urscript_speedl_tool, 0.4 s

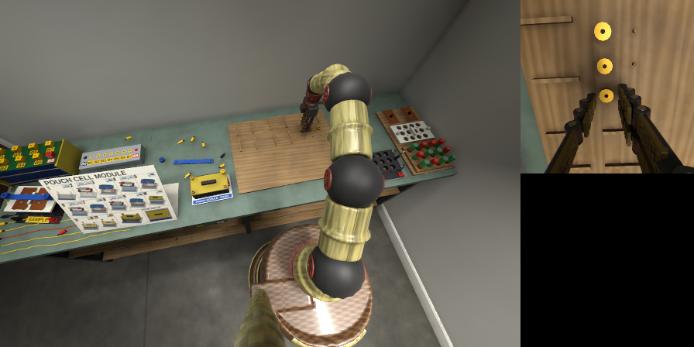R 247 883 737, 0 100 0, 19 0 -98, 33. Camera 943, 0 89 45, 100 0 0

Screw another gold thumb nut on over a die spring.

speedl(in_tool([-0.004, -0.002, 0.000, 0.00, 0.00, 0.00]), a=5)
rq_move(191)
